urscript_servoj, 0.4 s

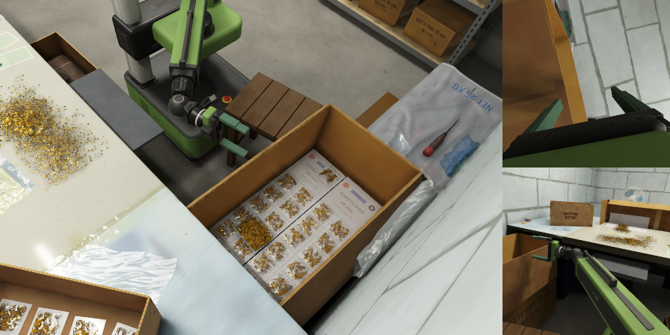R joints 45 9 93 -57 -1, 672 -324 744, 98 21 4, -4 -1 100, 110. Torso joints 235. Camera 1134 -852 1716, -33 42 -85, 70 71 8
servoj([0.7912, 0.009, 1.6154, -0.9984, -0.0257])
rq_move(0)
set_torso([0.235])

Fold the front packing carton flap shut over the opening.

servoj([0.7897, 0.009, 1.6193, -0.9973, -0.0280])
set_torso([0.187])
